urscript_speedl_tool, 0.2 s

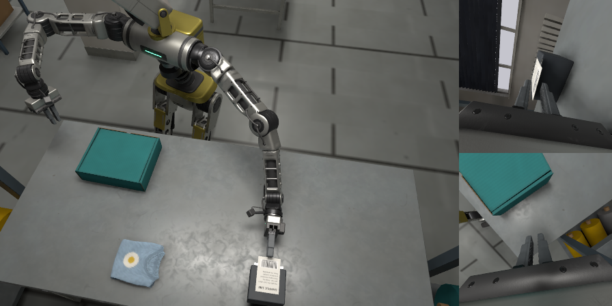R -694 1014 804, 7 97 -21, -53 -14 -84, 11. L 140 1129 305, -14 6 -99, 0 100 6, 21. Base. Camera 1207, 0 84 54, 100 0 0

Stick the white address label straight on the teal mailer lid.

speedl(in_tool([0.000, 0.000, 0.000, 0.00, 0.00, 0.00]), a=5) # right
rq_move(230) # right
speedl(in_tool([0.001, 0.000, 0.042, -0.03, 0.01, 0.01]), a=5) # left
rq_move(211) # left
set_base([0.000, 0.000, 0.00])
